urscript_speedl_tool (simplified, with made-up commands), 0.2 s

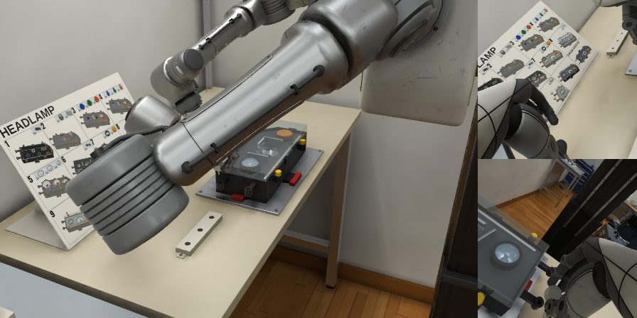R -51 573 1068, 0 100 0, 91 0 -42, 18, tips 16 33 134, 26 67 136, 7 68 135, -11 47 60. L -204 551 896, 0 100 0, 59 0 -81, 13, tips 16 -30 122, 18 -72 123, 7 -47 80, -11 -44 71. Base. Camera 694, 0 47 88, 100 1 0

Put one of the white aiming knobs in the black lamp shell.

right: speedl(in_tool([0.004, 0.001, 0.001, 0.00, 0.00, 0.00]), a=5)
right: rq_move(249)
right: set_thumb([0.000, 0.000, 0.000])
right: set_index([0.000, 0.000, 0.000])
right: set_middle([0.000, 0.000, 0.000])
right: set_ring([0.000, 0.000, 0.000])
left: speedl(in_tool([0.004, -0.001, 0.000, 0.00, 0.00, 0.00]), a=5)
left: rq_move(223)
left: set_thumb([0.000, 0.000, 0.000])
left: set_index([0.000, 0.000, 0.000])
left: set_middle([0.000, 0.000, 0.000])
left: set_ring([0.000, 0.000, 0.000])
set_base([0.000, 0.000, 0.00])
